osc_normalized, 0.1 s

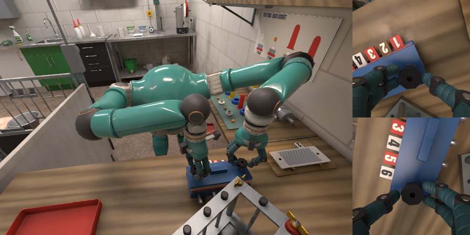R 486 35 106, -1 2 -100, 95 32 -1, 33, tips 0 -26 145, 12 25 147, -12 25 147. L 489 199 104, -1 -1 -100, 46 89 -1, 33, tips 0 25 145, 12 -26 147, -12 -25 147. Base. Camera 797 -46 552, -80 8 -60, 13 99 -5

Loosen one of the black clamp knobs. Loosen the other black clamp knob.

[-0.001, 0.002, 0.000, -0.004, 0.002, -0.356, 0.34, 0.000, 0.000, 0.000, 0.000, 0.012, -0.003, 0.000, 0.000, 0.000, 0.000, 0.000, 0.000, 0.001, 0.000, -0.352, 0.33, 0.000, 0.008, 0.000, 0.000, 0.000, 0.000, 0.000, -0.007, 0.000, 0.000, 0.000, 0.000]
